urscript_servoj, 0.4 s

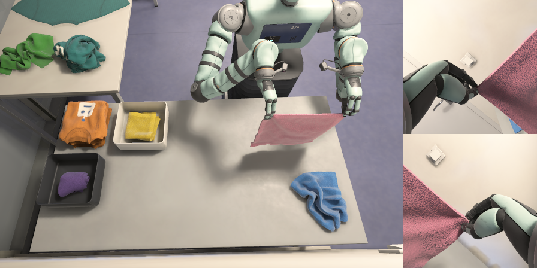R joints 69 36 -22 132 75 -146 107, 531 -120 1078, 50 0 -87, 87 1 50, 0, tips 13 36 102, 18 48 105, 4 49 105. L joints 63 18 -11 133 66 -155 93, 528 136 1075, 50 0 -87, -87 -1 -50, 0, tips 14 -37 102, 18 -49 105, 3 -46 103. Torso joints 175. Base. Camera 931 -326 1797, -42 -2 -91, 2 100 -3
servoj([1.1992, 0.6300, -0.3809, 2.3021, 1.3177, -2.5399, 1.8758]) # right
rq_move(254) # right
set_thumb([0.013, 0.036, 0.102]) # right
set_index([0.018, 0.048, 0.105]) # right
set_middle([0.004, 0.049, 0.105]) # right
servoj([1.0989, 0.3066, -0.1896, 2.3128, 1.1448, -2.7011, 1.6290]) # left
rq_move(255) # left
set_thumb([0.014, -0.037, 0.102]) # left
set_index([0.018, -0.049, 0.105]) # left
set_middle([0.003, -0.046, 0.103]) # left
set_torso([0.175])
set_base([0.000, 0.000, 0.0000])

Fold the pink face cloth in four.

servoj([1.1936, 0.6340, -0.3751, 2.3084, 1.3164, -2.5348, 1.8732]) # right
rq_move(255) # right
set_thumb([0.014, 0.045, 0.098]) # right
set_index([0.017, 0.040, 0.101]) # right
set_middle([0.004, 0.046, 0.103]) # right
servoj([1.1020, 0.2997, -0.1940, 2.3117, 1.1436, -2.7096, 1.6334]) # left
set_thumb([0.014, -0.045, 0.099]) # left
set_index([0.017, -0.040, 0.101]) # left
set_base([-0.027, -0.073, 0.0031])
